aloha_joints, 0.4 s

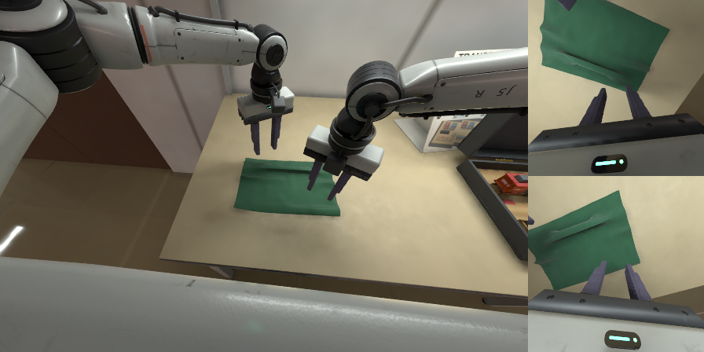R joints 110 33 -112 115 -79 73 -76, 390 -116 879, 1 0 -100, -44 -90 0, 44. L joints 103 10 -110 72 108 -78 -93, 527 41 880, 0 0 -100, -49 87 0, 45. Torso joints 308. Base. Head 6 54. Camera 142 7 1267, 58 6 -81, 10 -100 0
[1.799, 0.181, -1.920, 1.259, 1.882, -1.357, -1.622, 0.35, 1.925, 0.571, -1.956, 2.008, -1.379, 1.282, -1.329, 0.35, 0.308, 0.000, 0.000, 0.000, 0.099, 0.950]

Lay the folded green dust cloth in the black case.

[1.767, 0.105, -1.886, 1.199, 1.861, -1.376, -1.816, 0.35, 1.901, 0.472, -1.929, 1.987, -1.374, 1.273, -1.471, 0.35, 0.308, 0.000, 0.000, 0.000, 0.100, 0.950]
